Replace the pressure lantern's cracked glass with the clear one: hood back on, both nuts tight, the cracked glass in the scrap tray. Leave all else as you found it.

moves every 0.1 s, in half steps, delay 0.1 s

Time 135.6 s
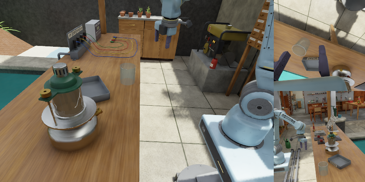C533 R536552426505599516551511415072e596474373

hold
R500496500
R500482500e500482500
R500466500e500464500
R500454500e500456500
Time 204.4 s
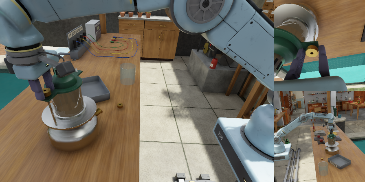C533 R442557329501600500471500404033e523502329

R488500508501608502500
R489500512498608501500
R491500511498606501500
R494502514500608500500
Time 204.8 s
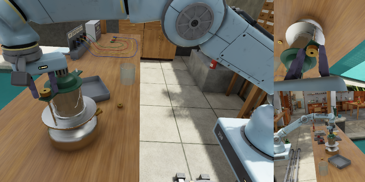C533 R440557332500600500411500455033e521506327

R498500513500610500500
R499500515498610501500
R501500516498608501500
R505500515500608500500
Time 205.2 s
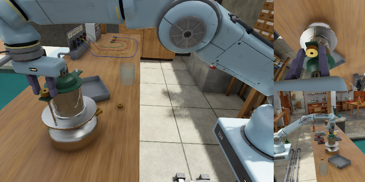C533 R439557334500600500403500525033e520508326

R510500512500610500500
R512500511500608500500
R511500509501608502500
R513500506501608502500e511482482
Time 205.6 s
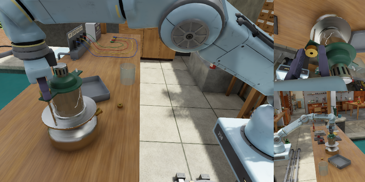C533 R442557337500600500461500592033e522506323

R515500501498610501500e512484477
R514498498498604501500e510490474
R509500495500584500500
R504500494501558502500
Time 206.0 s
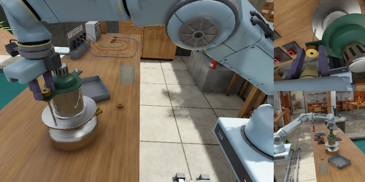C533 R444557337500600499534500594033e523503318

R503500497501530502500
R501500497500510500500
hold
hold
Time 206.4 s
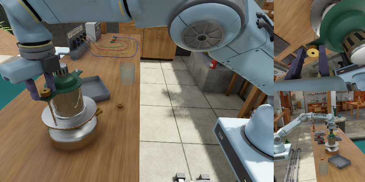C533 R445557337500600500547500588033e524503316

R500500500500498500484
hold
hold
hold
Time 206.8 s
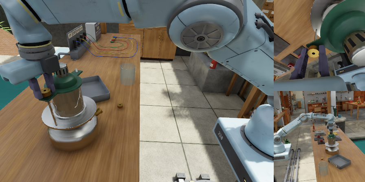C533 R444557336500600500546500589024e524504316

hold
hold
R501500502500492500490
R499500503500470500500
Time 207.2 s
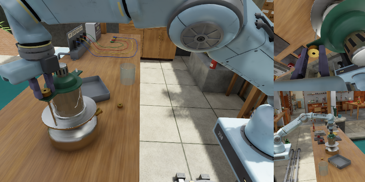C533 R444557336500600499544501590024e524503316

R494500502502444499500
R492500502502416499500
R490500501502398499500
R489500499502392499500
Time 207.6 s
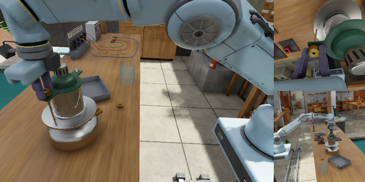C533 R443557336500600499488501599023e523503321

R491500497502390499500
R492500496502390499500
R494500494502390499500
R496500493502390499500
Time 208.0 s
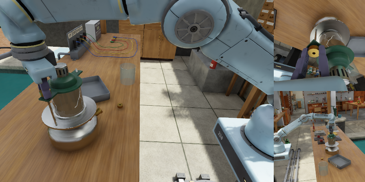C533 R441557335500600499419501558023e522505325

R498500492502390499500
R499500492502390499500
R501500491502392499500
R504500492502390499500
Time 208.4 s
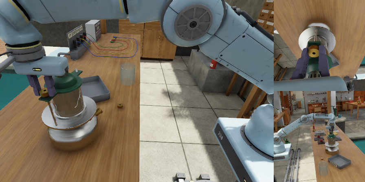C533 R440557333500600499402500480023e522505328

R506500492502390499500
R506500494503388501500
R509500495503390501500
R510500497502390499500
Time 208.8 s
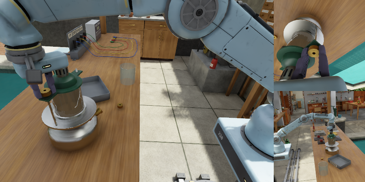C533 R442557331500600500448500414023e523502330

R510500499502390499500
R511500501503390501500
R509500503502390499500
R510500505502390499500
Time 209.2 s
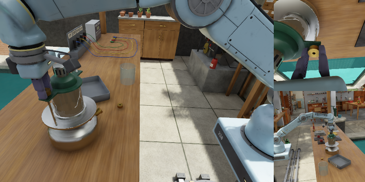C533 R444557330500600500529500404023e525498333

R508500506503394501500
R507500508503396501500
R505500509500396500500
R503500510500398500500
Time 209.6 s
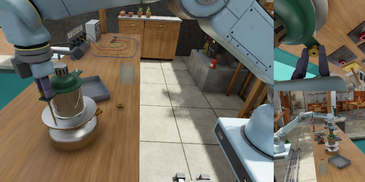C533 R446557332500600500584500445023e526497337

R502500508501412502500
R502500506500434500500
R501500504500462500500
R501500502500486500500
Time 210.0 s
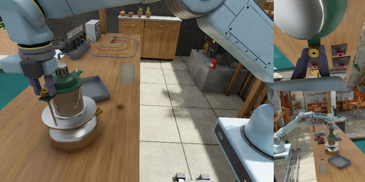C533 R446557333500600500600500503023e527496341

hold
hold
R500500500500502500510
hold
hold
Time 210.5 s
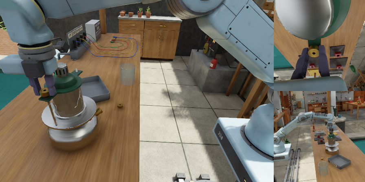C533 R446557333500600500600500504028e527496341

hold
R500500500500502500500
R503500497500522500500
R508500493500548500500
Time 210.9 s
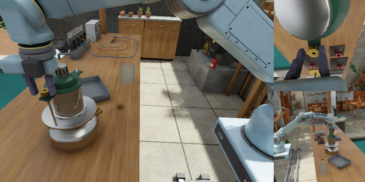C533 R446557333500600500600500501033e527496341

R505500488500576500500
R498498486501596502500
R491500486500606500500
R490500488500608500500
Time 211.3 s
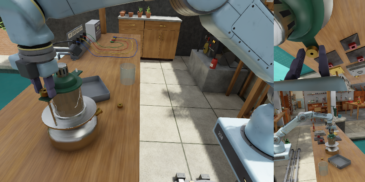C533 R447557331500600500583500444033e527495336

R487502492500608500500
R486500494500610500500
R486500496500610500500
R485500499500612500500
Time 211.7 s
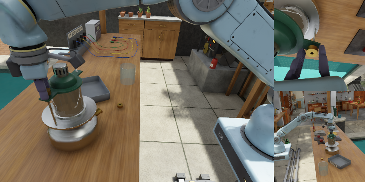C533 R444557329500600500515500401033e525499331

R486500502498612501500
R485502507498612501500
R487500511500610500500
R489500512500612500500
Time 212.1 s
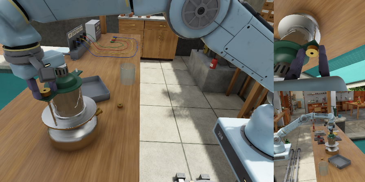C533 R441557330500600500436500423033e522504328

R492500513500612500500
R496500514498610501500
R498502513498608501500
R501500516500606500500
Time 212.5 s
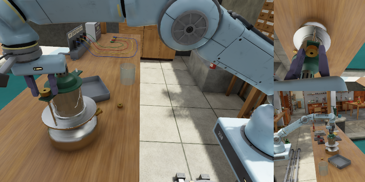C533 R439557333500600500401500486033e520507327

R503500516500608500500
R507500515500606500500
R510500512498606501500
R511500509499606503500
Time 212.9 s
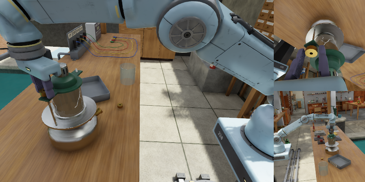C533 R440557336501600500427501569033e521506325

R513500506501606502500
R515498501500606500500
R513500500500602500500
R510500497500584500500
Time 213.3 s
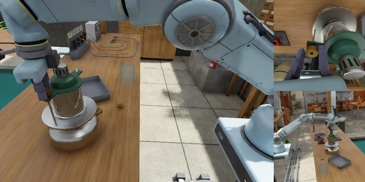C533 R443557337500600500499500600033e523504319

R506500494498558501500
R503500497500530500500
R502500499501508502500
hold
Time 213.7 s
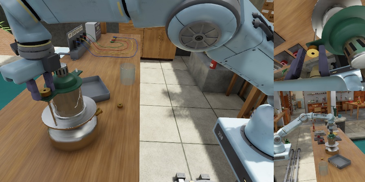C533 R444557337500600500535500594033e523503317

R500500500500500500500
hold
hold
R500500500500500500484
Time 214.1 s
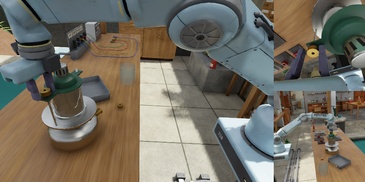C533 R444557337500600500535500593033e523504317

hold
hold
hold
hold
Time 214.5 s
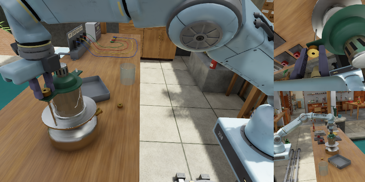C533 R444557336500600500536500593025e523504317

hold
R501500502500492500490
R498500501500470500500
R494500500500442500500
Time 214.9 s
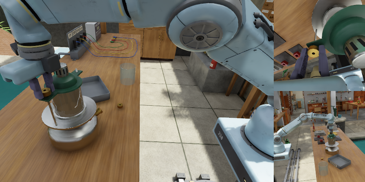C533 R444557336500600500531500595025e523503318

R491500499502414499500
R491500499502398499500
R491500497502390499500
R492500494502390499500
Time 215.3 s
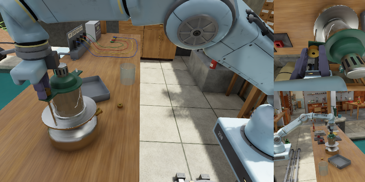C533 R442557336500600500466500594024e522504323

R494500494502392499500
R496500493502392499500
R498500492502392499500
R499500492502390499500
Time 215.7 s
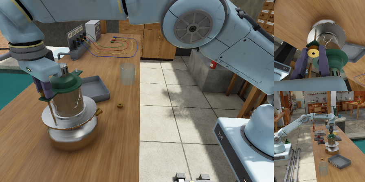C533 R440557334500600499408500539024e521505326

R501500491502390499500
R504500492502390499500
R506500492502388499500
R506500494502390499500
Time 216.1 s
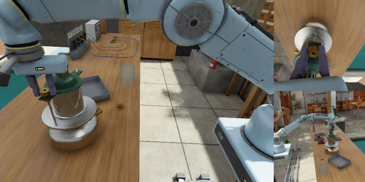C533 R441557332500600499409500458024e522504328

R509500495503390501500
R510498497503390501500
R510500499502390499500
R511498501502388499500
